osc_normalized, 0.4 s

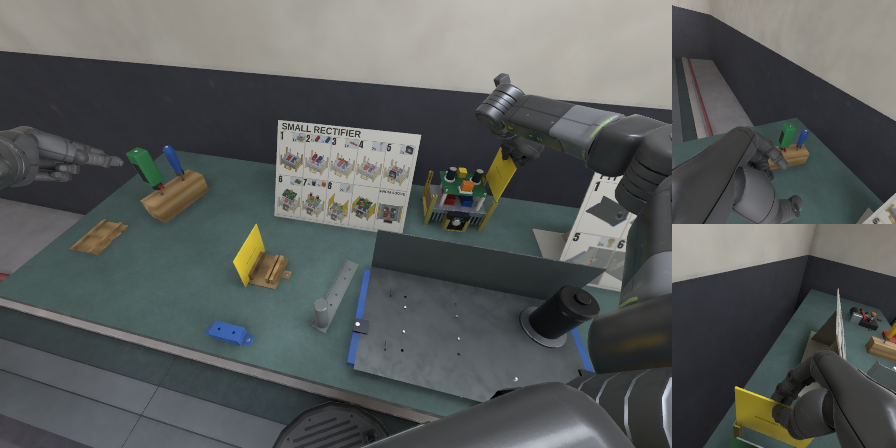R 529 -639 235, 36 -25 -90, -45 -89 7, 0, tips 15 40 124, 23 52 125, 7 52 125, -10 43 56, -22 42 51. L 536 256 382, 54 -54 -64, -71 -71 0, 21, tips 15 -22 124, 15 -73 126, 6 -44 74, -10 -41 66, -22 -39 60. Base. Head -16 47. Camera 60 -15 628, 66 -19 -73, -27 -96 0

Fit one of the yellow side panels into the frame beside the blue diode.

[-0.002, -0.002, -0.051, -0.004, -0.003, 0.008, 1.00, 0.000, 0.000, 0.000, 0.000, 0.000, 0.000, 0.000, 0.000, 0.000, 0.000, 0.000, 0.000, 0.000, 0.000, 0.000, 0.000, 0.000, 0.000, 0.000, 0.000, 0.000, 0.57, 0.000, 0.000, 0.000, 0.000, 0.000, 0.000, 0.000, 0.000, 0.000, 0.000, 0.000, 0.000, 0.000, 0.000, 0.000, 0.000, 0.000, 0.000, 0.000, 0.000]
